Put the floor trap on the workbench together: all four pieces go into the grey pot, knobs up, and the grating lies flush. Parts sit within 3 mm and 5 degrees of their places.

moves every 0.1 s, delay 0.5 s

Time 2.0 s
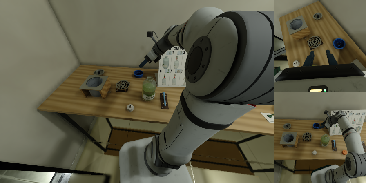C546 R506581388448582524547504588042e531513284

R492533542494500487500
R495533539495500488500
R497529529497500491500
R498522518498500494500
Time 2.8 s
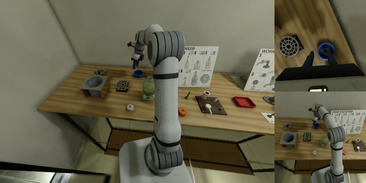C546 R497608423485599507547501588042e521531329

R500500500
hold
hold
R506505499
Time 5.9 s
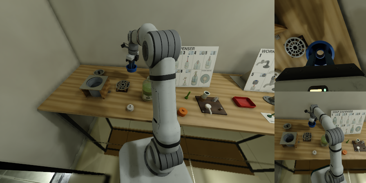C546 R486602412490599506545499589030e516526320

R457491470499497500500
R457492470
R456494470500498499500
R457495471499498499500
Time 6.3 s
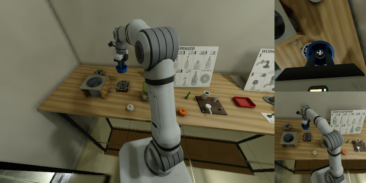C546 R467596400491599504542500591030e510524313

R457498471499498499500
R460504473499498500500
R466508476500498500500
R480513486
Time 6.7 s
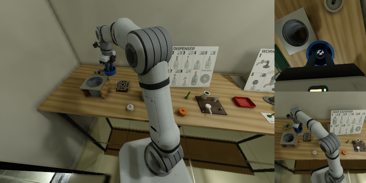C546 R449593387492600504539500592030e504523308

R493515495
R499510499
hold
R500499500
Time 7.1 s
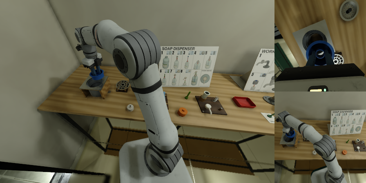C546 R431593375493600503536500593030e497525306

hold
hold
hold
hold
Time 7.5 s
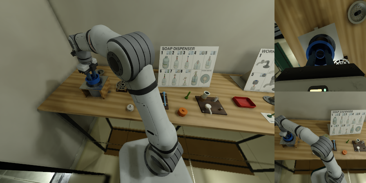C546 R427598373493600503536500593030e496525306

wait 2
R499504504
R498508508
R498513507
R499517502
R501520499
R501522500
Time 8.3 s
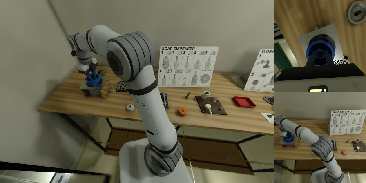C546 R427598373493600503536500593030e496526307

R500519500
R500514500
R499510500500500501500
R499509500500500502500
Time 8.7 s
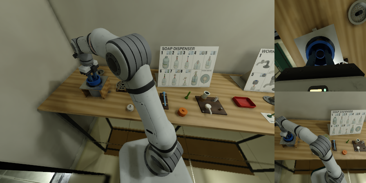C546 R427604375493600503536500593030e494527309

R499510501501500504500
R500512501502500505500
R500513500502500504500
R500513500
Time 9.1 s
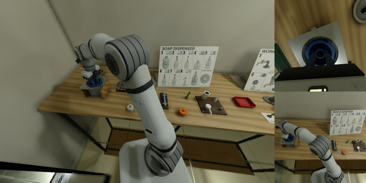C546 R427611375493600503536500593030e493528310

R500510500
R501507500
R500503500
R500501500
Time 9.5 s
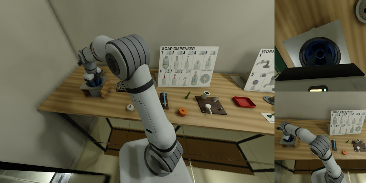C546 R426617376487599505536500593030e494527310

hold
hold
R500501500500500500512
hold
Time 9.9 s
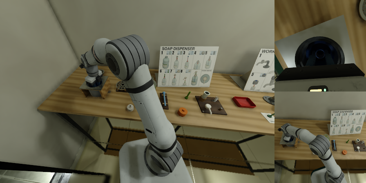C546 R426620376487599505536500593030e494528310

hold
hold
hold
hold
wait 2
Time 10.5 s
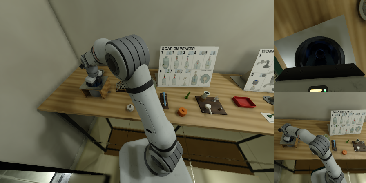C546 R426621376487599506536499593034e493528310

R500485499
R500469499
R501456499
R502450500
R510449499500500501500
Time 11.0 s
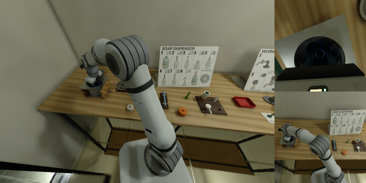C546 R426621376487599505536500593042e493528310

R521451498500500502500
R533459497501500503500
R541467496501500503500
R547475495501501504500
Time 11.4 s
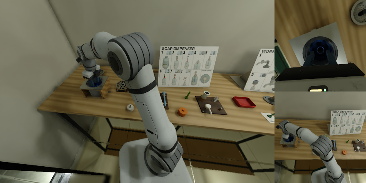C546 R427604375487599506536499593042e497525307

R550480495502501504497
R551484494502501504500
R552486493502502504497
R552488493502502504500
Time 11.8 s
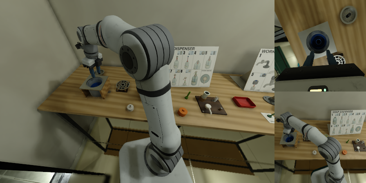C546 R439586374483598507536500593042e508519299

R553490492502502504500
R553492491502503504500
R553493490502503504500
R552494488502503503500
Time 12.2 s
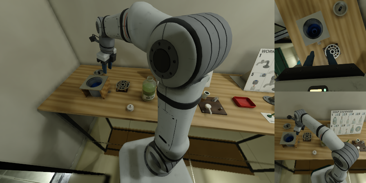C546 R461579371476597510538500593039e523514286

R552495487502503503500
R552496486502504504500
R552497485502505504500
R552498483502505503500
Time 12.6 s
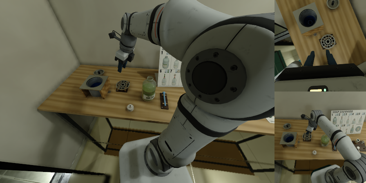C546 R484575367469594514541500591039e531513272

R551498482502505503500
R551500480502505504500
R551502479502505504500
R550504478502506503500
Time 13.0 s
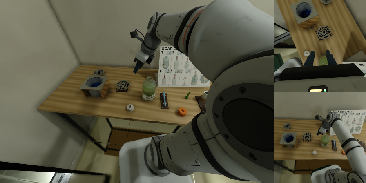C546 R506573361464591519546500589039e532514257

R549505477502506503500
R549508476502506503500
R549511476502507503500
R547515476502507503500
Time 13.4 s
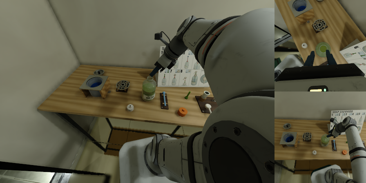C546 R528573352459588525553500585039e523516249

R545519475502507503500
R543525476502507503500
R540531477502506502500
R534538481501505501500
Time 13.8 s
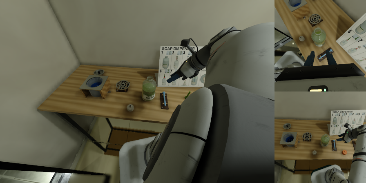C546 R548576342457584533561500579039e513517253

R528544485501505501500
R519547490500503501500
R511546494
R504536497499501500500
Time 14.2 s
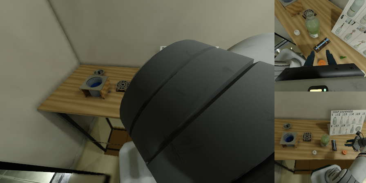C546 R566586332457580541568500573039e514515263

R501524499
R500511500
R501503500
hold
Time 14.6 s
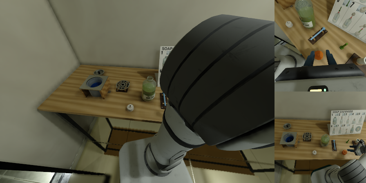C546 R574605327457579544571500570039e525513271

R500500500
hold
hold
hold
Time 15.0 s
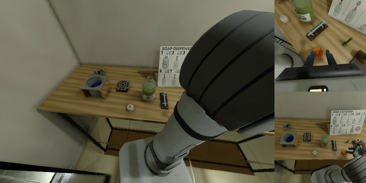C546 R574611327457579544572500569039e528513272

hold
R491507500500500500487
R483514501
R485516501
R494515500
R499510500
hold
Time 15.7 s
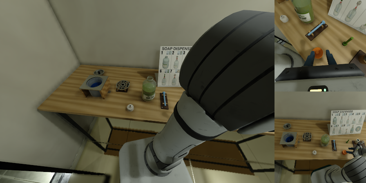C546 R573613327457579544572500569039e528513272

hold
R500500500500500500482
hold
hold
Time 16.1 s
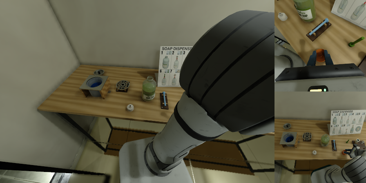C546 R569619327457579544572500569026e529513272

hold
hold
hold
hold
hold
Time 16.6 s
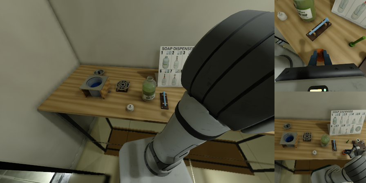C546 R569619327457579544572500569013e529513272

R500485500
R499468501
R496455502500499500500
R493449504501497500500
R488447508501496500500
R482448511500495501500
R476451515500493501500
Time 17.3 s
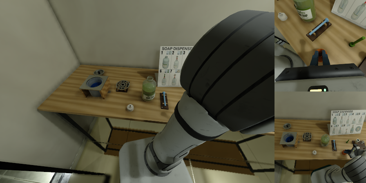C546 R569614327457579544572500569012e524513270

R471455518501492501500
R465460521501491501500
R461464523501491501500
R458470524500491501500
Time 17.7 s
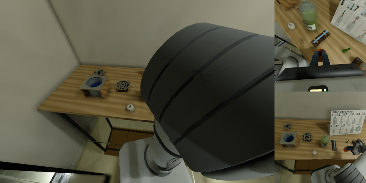C546 R565593329456579543569499572012e513515263

R456475525500491501500
R454480526501491501500
R451483526501492502500
R449487525501493502500
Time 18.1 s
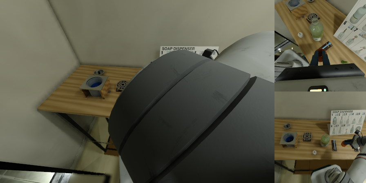C546 R552575337452579537560500580012e511516255

R449490525500493501500
R448493523500494501500
R447495522501495501500
R446497520501495501500
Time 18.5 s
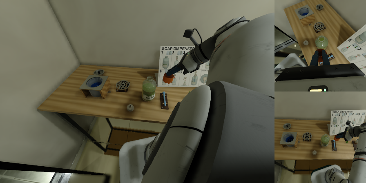C546 R534565348447580530549500587012e519516250

R446499519500496501500
R446501518500497501500
R445502516500497501500
R444503515500497502500
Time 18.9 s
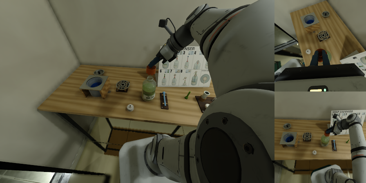C546 R512561358445579525541500591012e528515253

R444505514
R444507511500499501500
R444508509
R444512509501499501500
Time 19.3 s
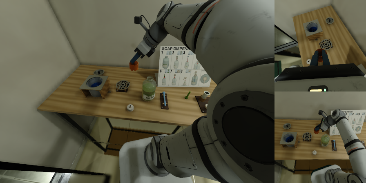C546 R489560365443580522536500593012e532513262

R445515509
R446518507500499501500
R448523506
R452530505
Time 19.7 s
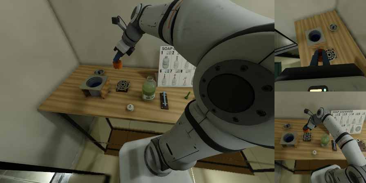C546 R466562371442579520533500594012e531513273

R458537505500500500500
R468545504
R478551503
R489552501
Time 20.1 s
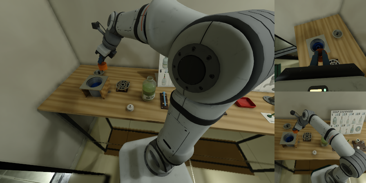C546 R443569374442579520532500595012e523514285

R496549500
R500538500
R501525500
R501512500
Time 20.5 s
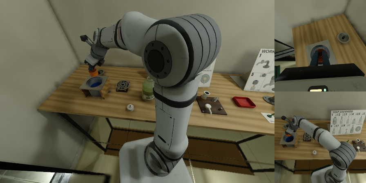C546 R427585376442579520532500595012e514516294

hold
hold
hold
hold
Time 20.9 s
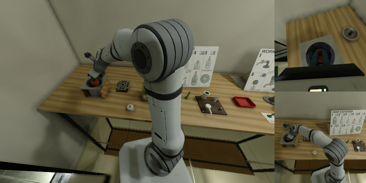C546 R425603376442579520532500595012e510518298

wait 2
R499507499
R498515498
R498517498
R500513499
R501509500
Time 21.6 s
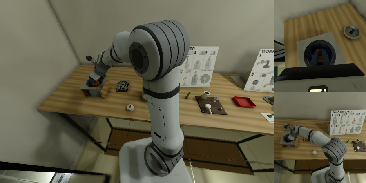C546 R425605376442579520532500595012e510518299

R500507500
R500504500
hold
hold
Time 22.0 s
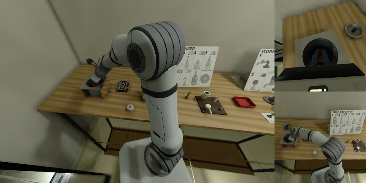C546 R424611376442579520532500595012e508519301

R500501500500500500514
hold
R500500500
hold
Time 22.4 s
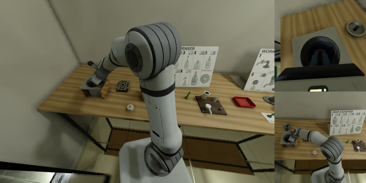C546 R424613376441579520532500595012e508520301

hold
hold
R500486500
R500472501
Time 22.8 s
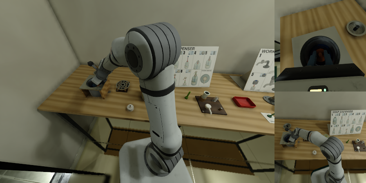C546 R424614376442579520532500595026e508520301

R499463508500501501500
R496463520501501503519
R493474535502501505500
R492488546502502506500
R491499552502502507500
